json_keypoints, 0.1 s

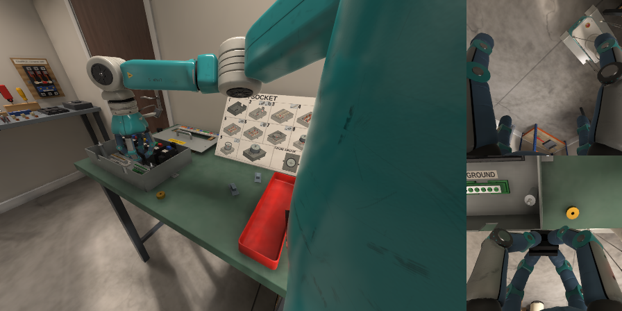R 561 -286 137, 0 1 -100, -70 71 0, 17, tips 0 -14 120, 15 0 122, 0 16 122, -15 0 122. L 496 218 447, 0 0 -100, 0 -100 0, 126, tips 0 73 123, 73 0 123, 0 -73 123, -73 0 123. Base. Head -60 30. Camera 124 -78 368, 43 -75 -50, -87 -50 0
{"right": {"points": [561.2, -286.7, 256.9, 574.4, -298.9, 136.8, 548.5, -272.7, 136.9], "thumb": [0.0, -14.0, 120.4], "index": [14.6, 0.0, 121.8], "middle": [0.0, 16.2, 121.6], "ring": [-14.7, 0.0, 121.8]}, "left": {"points": [496.2, 217.7, 566.6, 495.8, 144.5, 446.7, 495.7, 290.6, 446.5], "thumb": [0.0, 72.7, 123.1], "index": [72.8, 0.0, 123.1], "middle": [0.0, -72.8, 123.1], "ring": [-72.8, 0.0, 123.1]}, "base": [0.0, 0.0, 0.000], "head": [-1.047, 0.523]}

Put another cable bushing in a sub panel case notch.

{"right": {"points": [559.9, -286.8, 257.5, 568.1, -293.8, 137.5, 552.5, -277.9, 137.6], "thumb": [0.0, 17.0, 94.3], "index": [-29.4, 1.0, 64.8], "middle": [1.0, -27.8, 67.6], "ring": [29.3, 1.0, 66.8]}, "left": {"points": [494.4, 217.6, 567.2, 494.3, 144.5, 447.2, 494.2, 290.6, 447.2]}, "base": [39.8, 0.2, -0.005]}
